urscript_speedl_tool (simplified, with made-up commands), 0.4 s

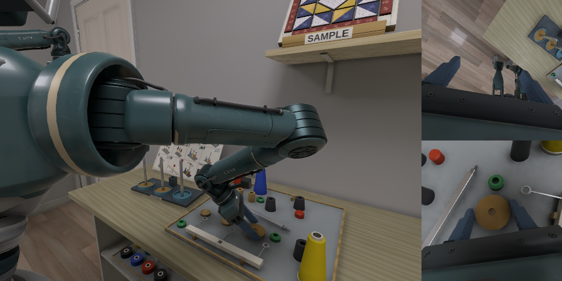R 126 389 538, 66 74 -9, -14 1 -99, 65. L -581 -14 850, 0 100 0, 98 0 -20, 110. Base. Camera 1217, 0 22 98, 100 1 0

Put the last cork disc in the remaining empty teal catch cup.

right: speedl(in_tool([0.005, 0.000, -0.005, 0.00, 0.00, 0.00]), a=5)
right: rq_move(110)
left: speedl(in_tool([0.000, 0.000, 0.000, 0.00, 0.00, 0.00]), a=5)
left: rq_move(0)
set_base([0.000, 0.000, 0.000])
